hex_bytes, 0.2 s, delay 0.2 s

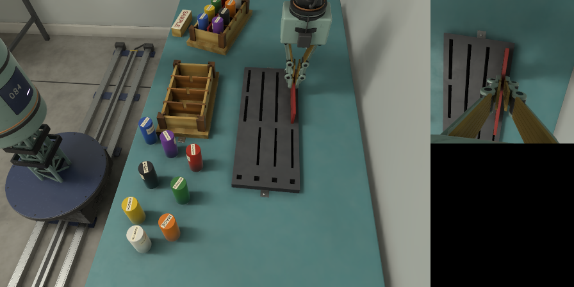R 207 729 748, 0 100 0, 99 0 -13, 5. Camera 775, -4 82 58, 100 5 0

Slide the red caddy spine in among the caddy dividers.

7ED7B26BE800800800FFF
